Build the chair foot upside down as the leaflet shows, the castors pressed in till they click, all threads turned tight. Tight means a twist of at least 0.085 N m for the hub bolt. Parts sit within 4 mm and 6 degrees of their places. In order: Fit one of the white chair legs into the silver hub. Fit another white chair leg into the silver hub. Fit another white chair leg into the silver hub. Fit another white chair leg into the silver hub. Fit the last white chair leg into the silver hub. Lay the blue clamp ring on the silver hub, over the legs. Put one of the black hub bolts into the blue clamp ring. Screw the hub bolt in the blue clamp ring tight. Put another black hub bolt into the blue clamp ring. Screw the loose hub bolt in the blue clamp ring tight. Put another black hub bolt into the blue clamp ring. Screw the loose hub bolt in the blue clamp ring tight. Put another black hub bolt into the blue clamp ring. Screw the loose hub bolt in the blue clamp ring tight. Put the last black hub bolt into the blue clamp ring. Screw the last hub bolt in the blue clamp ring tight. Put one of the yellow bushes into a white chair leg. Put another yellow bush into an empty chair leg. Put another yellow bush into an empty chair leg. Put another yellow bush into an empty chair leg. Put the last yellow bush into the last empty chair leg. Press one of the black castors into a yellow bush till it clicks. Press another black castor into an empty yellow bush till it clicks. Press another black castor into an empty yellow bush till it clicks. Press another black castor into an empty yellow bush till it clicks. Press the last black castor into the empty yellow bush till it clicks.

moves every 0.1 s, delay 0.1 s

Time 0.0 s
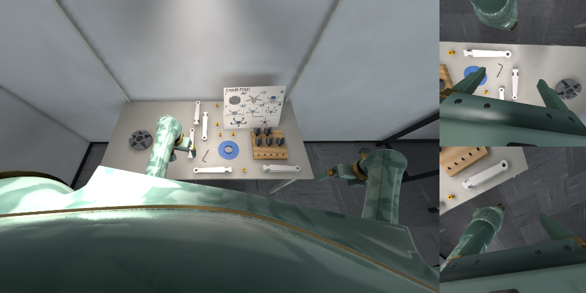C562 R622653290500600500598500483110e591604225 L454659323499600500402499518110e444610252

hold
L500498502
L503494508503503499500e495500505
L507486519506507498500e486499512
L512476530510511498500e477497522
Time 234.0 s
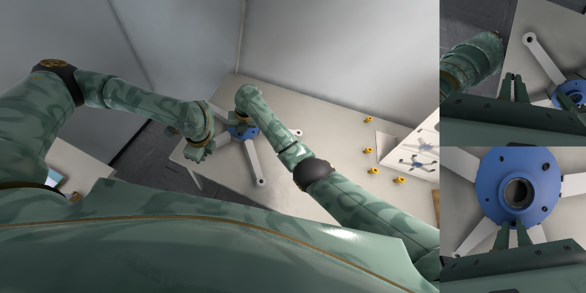C562 R522638339499600500598501522016e561588278 L485620303500600500539500592008e415553315

R501500500500440500500
R500500500501439500500
R499499499501440500500
R500499499501441499500
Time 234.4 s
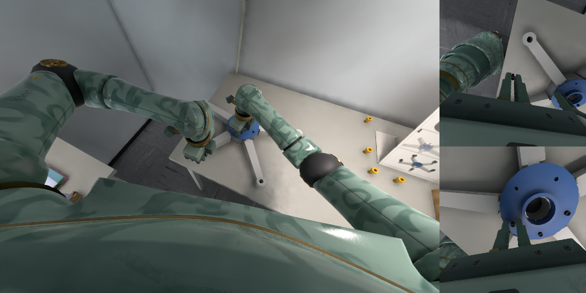C562 R522638339499600500546500589016e564586280 L485620303500600500539500592008e415553315

R500500500500440500500
R500500500500440500500
R501500500501439500500
R501499499501440500500
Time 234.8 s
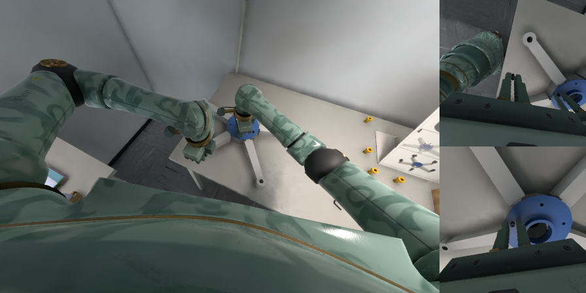C562 R522638339499600500472500596016e566584281 L485620303500600500539500592008e415553315

R500499499500440500500
R499499500501440500500
R500500500501439500500
R500500499501440500500
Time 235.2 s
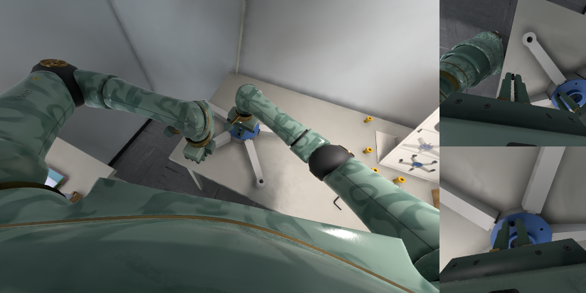C562 R522638339499600500404499530016e568582283 L485620303500600500539500592008e415553315

R501499500500440500500
R500499500500439500500
R500500500501439500500
R500500499501440500500
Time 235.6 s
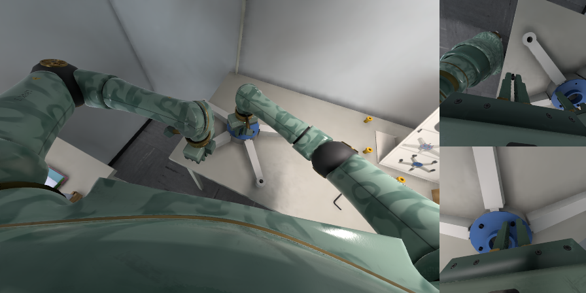C562 R522638339499600500416499446016e570580284 L485620303500600500539500592008e415553315

R500499499501444500500
R500499500500464500500
R500500500500487500500
hold
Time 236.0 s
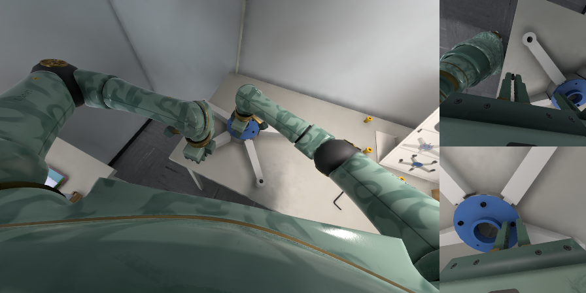C562 R522638339499600500456500410016e570579285 L485620303500600500539500592008e415553315

hold
R500500499500500500484
hold
hold
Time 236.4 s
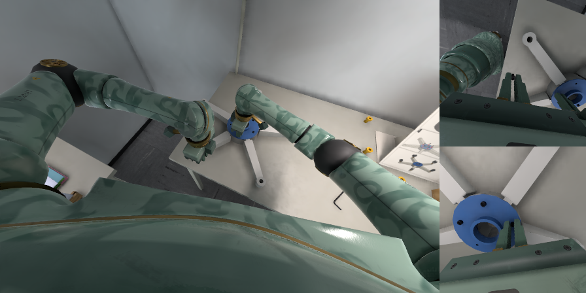C562 R522638339499600500456500410009e570579285 L485620303500600500539500592008e415553315

hold
R500499499500504500500
R500499499500524500500
R500499499500545500500
R500499499499555500500
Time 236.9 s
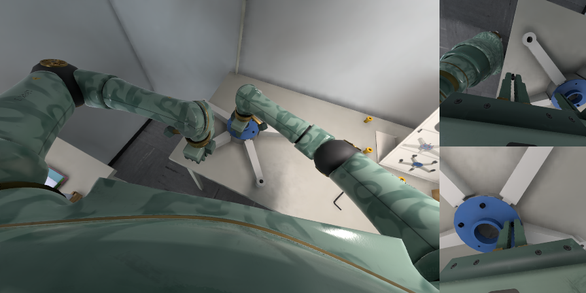C562 R522638339499600501437500423008e570580284 L485620303500600500539500592008e415553315

R500499500499558500500
R500499499500558500500
R500499499500558500500
R500499499500557501500
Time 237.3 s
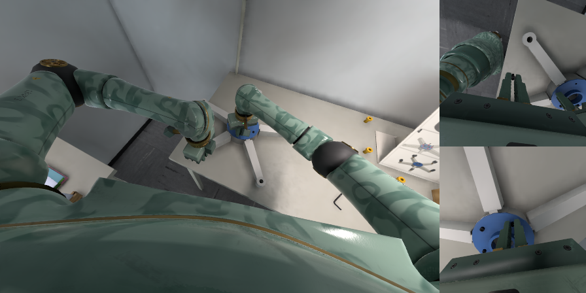C562 R522638339500600501400500495008e569581284 L485620303500600500539500592008e415553315

R500499499499558501500e495506496
R500499500499558500500
R500499500499559500500
R500499500500558500500
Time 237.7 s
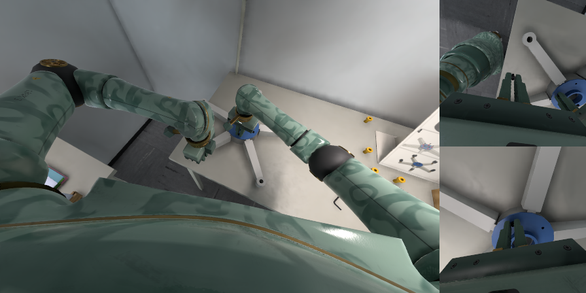C562 R522638339499600500423499563008e568583283 L485620303500600500539500592008e415553315

R499499500500558500500
R499499500500558500500
R499499500499557501500
R499499500499557501500
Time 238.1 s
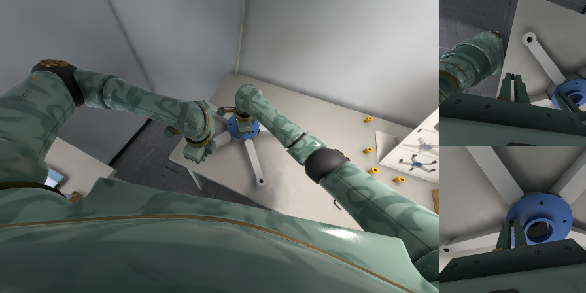C562 R522638339500600501497499600008e566584281 L485620303500600500539500592008e415553315

R499499500500558501500
R499499500500559500500
R499499500500558500500
R499499500500558501500
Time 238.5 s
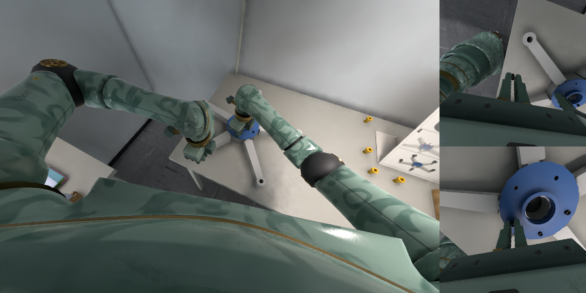C562 R522638339500600500572500569008e563586280 L485620303500600500539500592008e415553315

R499499500500558501500
R499499500500558501500
R499499500500558501500
R499499501500557501500
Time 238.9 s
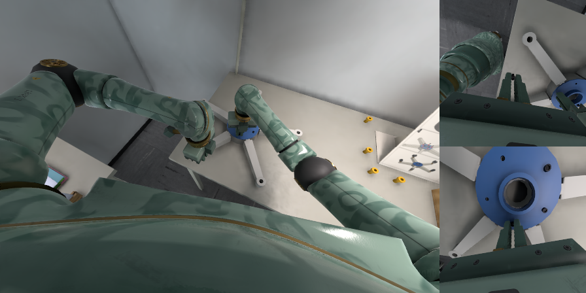C562 R522638339500600500600500492008e560589277 L485620303500600500539500592008e415553315

R499499501500558501500
R499499501500559501500
R499499501500558501500
R499498501500558500500
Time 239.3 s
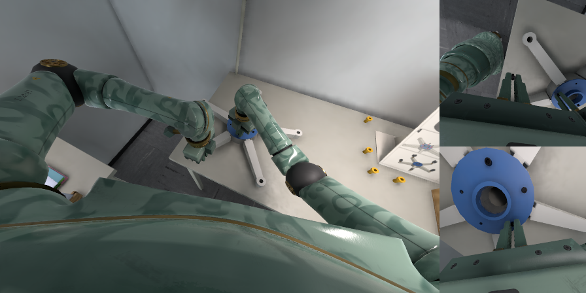C562 R522638339499600500561500421008e554591275 L485620303500600500539500592008e415553316

R499498501500555500500e485503494
R499498501500535500500
R499498501501514501510
R499498501501502501508
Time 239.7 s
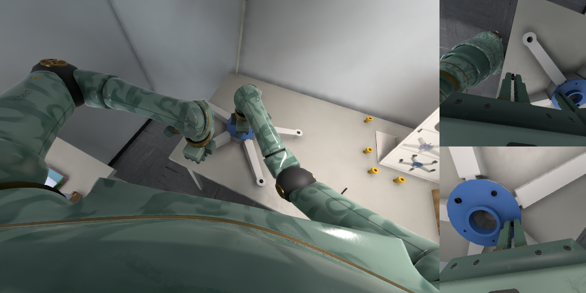C562 R522638339500600499494499400008e548592272 L485620303500600500539500592008e415553315

R500500500
hold
R500500499500496500500
R500499499500476499500
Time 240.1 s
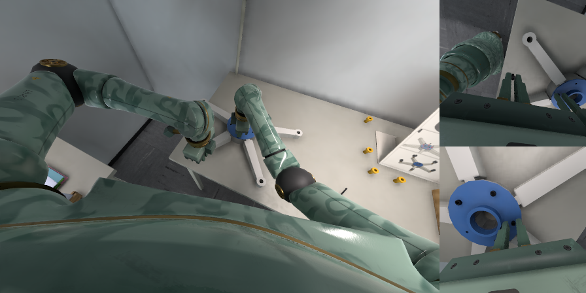C562 R522638339499600500492500400016e548592272 L485620303500600500539500592008e415553315

R500499500501455499500
R501500500501444500500
R500500499500442500500e519495508
R500500499500441500500
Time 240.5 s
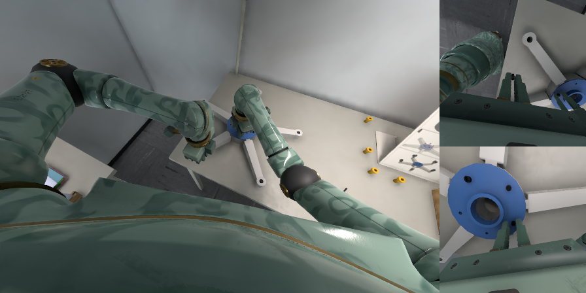C562 R522638339499600501544501410016e552592273 L485620303500600500539500592008e415553315

R500500499500442500500
R500500499500442500500
R500499500500442500500
R501500500500443500500
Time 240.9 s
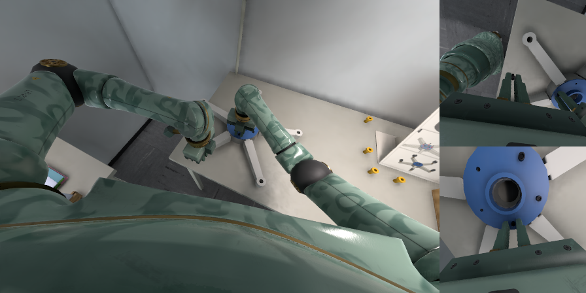C562 R522638339499600500599501484016e560589277 L485620303500600500539500592008e415553315

R500500500500443500500
R500500499501442500500
R500499499501442500500
R500499499501442500500
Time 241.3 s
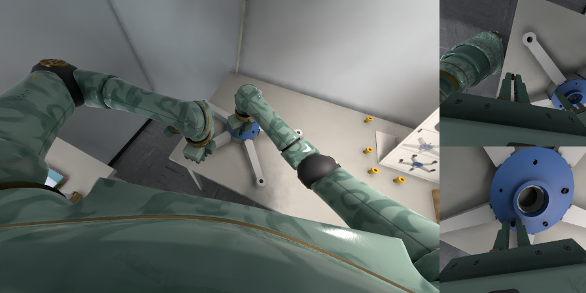C562 R522638339499600500584501554016e563587279 L485620303500600500539500592008e415553315

R501500500500443499500
R500500500500442499500
R500500500500442500500
R500499499501442500500
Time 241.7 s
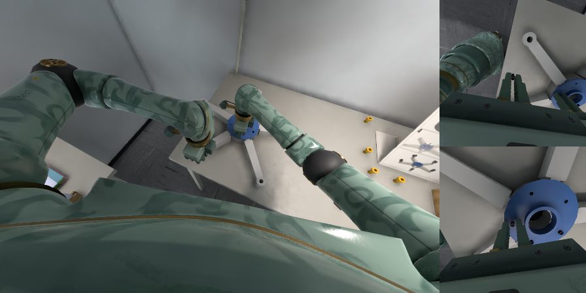C562 R522638339500600500516500599016e565585281 L485620303500600500539500592008e415553315

R500499500501442500500
R500499499500442500500
R500499500500442500500
R500500500501442500500
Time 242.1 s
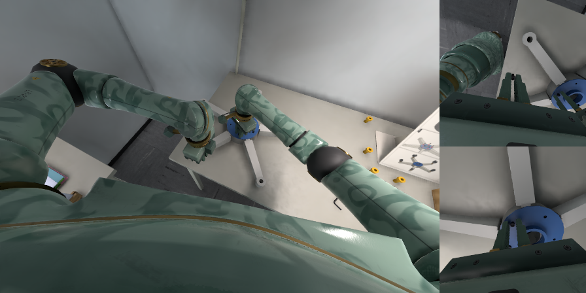C562 R522638339499600500437500577016e567583283 L485620303500600500539500592008e415553315

R500500499501442500500
R500499499501442500500
R500499500500441500500
R500500500500441500500
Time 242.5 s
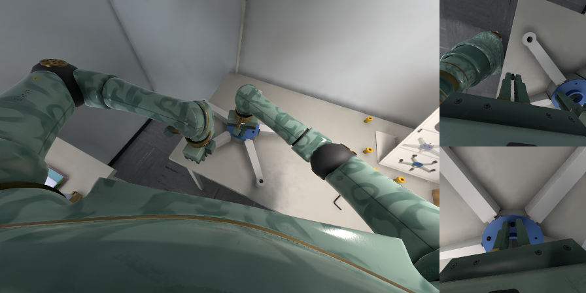C562 R522638339499600501400499493016e569581284 L485620303500600500539500592008e415553315

R500500500500447500500
R500499500501466500500
hold
R500500499500498500500
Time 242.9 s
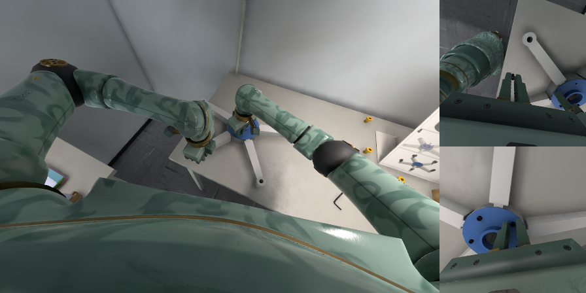C562 R522638339499600500423500437016e570580285 L485620303500600500539500592008e415553315

hold
R500500499500496500500
R500499500500477500500
R500499500500459500500
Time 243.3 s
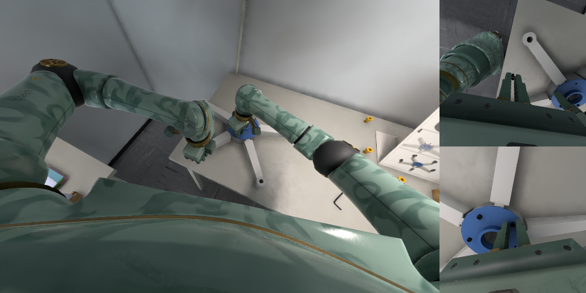C562 R522638339499600500427500432016e570579285 L485620303500600500539500592008e415553315

R500499500500468500500
hold
R500500499500498500500
hold
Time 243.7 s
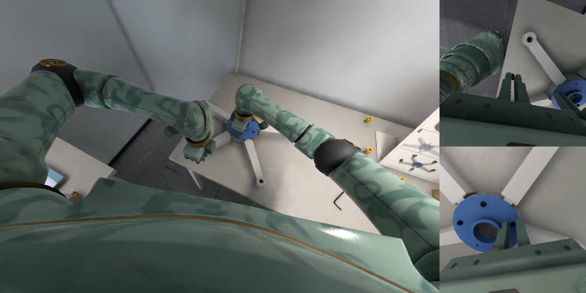C562 R522638339499600500456500410016e570579285 L485620303500600500539500592008e415553315

hold
R500499500500500500484
hold
hold
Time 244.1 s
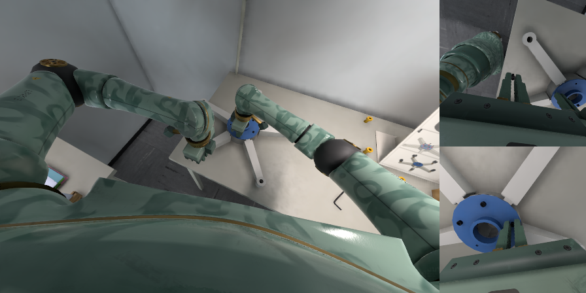C562 R522638339500600500456500410009e570579285 L485620303500600500539500592008e415553315

hold
R500499500500504500500
R500499500500524500500
R500499500500545500500
R500499500500555500500
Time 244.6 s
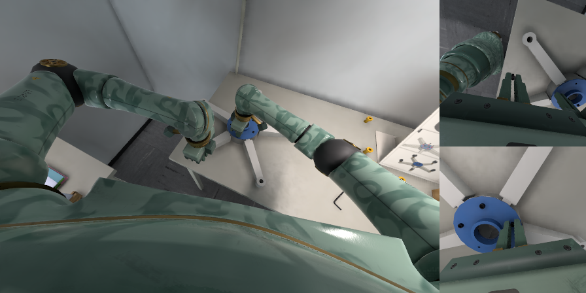C562 R522638339500600500444500417009e570579285 L485620303500600500539500592008e415553315

R500499500500558500500
R500499500500558500500
R500499500500558500500
R500499500500557501500
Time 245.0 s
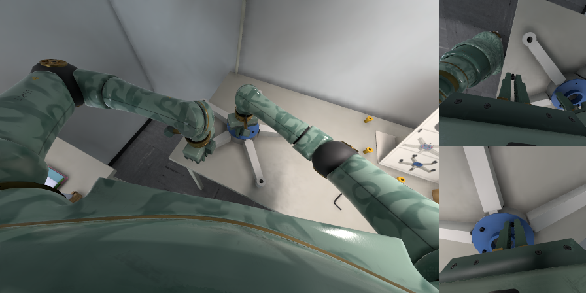C562 R522638339500600500400500495009e569581284 L485620303500600500539500592008e415553315

R500499500500558501500
R500499500500557500500e495506496
R500499500500558500500
R500499500499558500500
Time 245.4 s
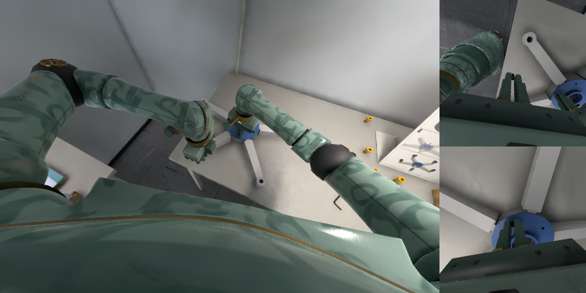C562 R522638339499600500423499563009e568582283 L485620303500600500539500592008e415553315

R500499500499559500500
R500499500500558500500
R500499500500558500500
R500499500500558501500
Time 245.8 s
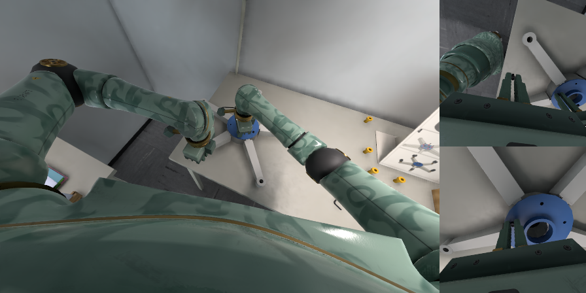C562 R522638339500600500505500600009e566584281 L485620303500600500539500592008e415553315

R500499500500559501500
R499499500499558501500
R499499500499557500500
R499499500500558500500
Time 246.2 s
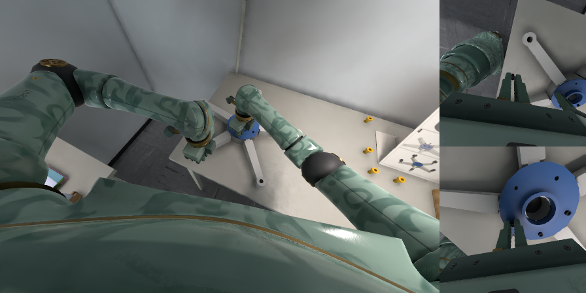C562 R522638339499600500578500562009e563587279 L485620303500600500539500592008e415553315

R499499500500558501500
R499498500500558501500
R499498500500558501500
R499498500500558501500
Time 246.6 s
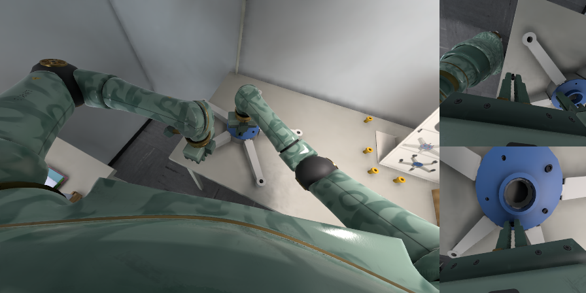C562 R522639339500600500599500483009e559589277 L485620303500600500539500592008e415553315

R499498501500558501500
R499498501500558500500
R499498501500558500500
R499498501500558501500
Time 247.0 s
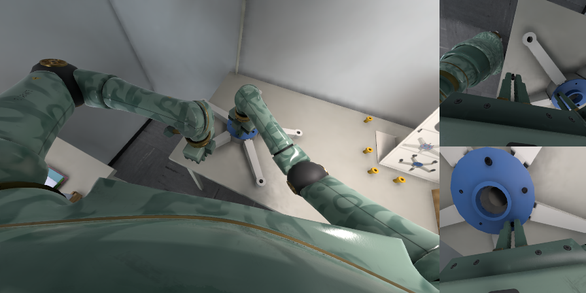C562 R522639339499600500562500421009e555591275 L485620303500600500539500592008e415553316

R499498501500554501500
R499498501500535500500
R499498501501513500510
R499498501501502500507
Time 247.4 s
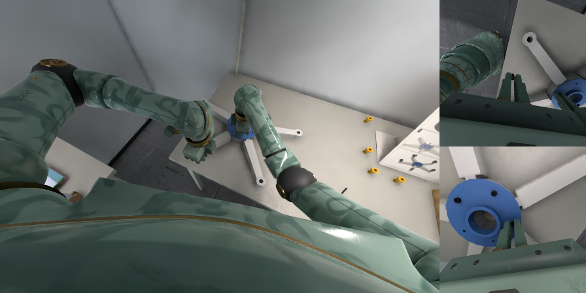C562 R522639339500600500493500400009e548592272 L485620303500600500539500592008e415553316

hold
R500499499
R500499499500496500500
R500500499500476500500e511498504
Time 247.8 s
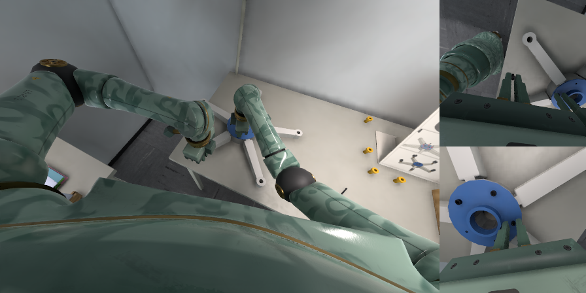C562 R522638339500600500493500400016e548592272 L485620303500600500539500592008e415553315

R500500500500455500500
R501500499500444500500
R501500499500442500500
R500500499500442500500
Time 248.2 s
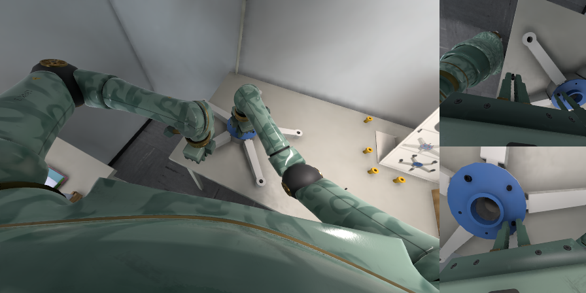C562 R522638339500600500545501411016e553591274 L485620303500600500539500592008e415553315

R500500500500442500500
R500500499500443500500
R500499499501442500500
R500499499501442500500
